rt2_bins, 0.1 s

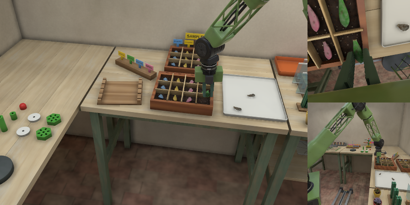R 824 119 74, -4 -7 -100, -49 -87 8, 19. Base. Camera -31 787 831, 72 -35 -60, -43 -90 1

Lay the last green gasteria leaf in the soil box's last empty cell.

0 130 131 128 128 128 124 210 128 128 128
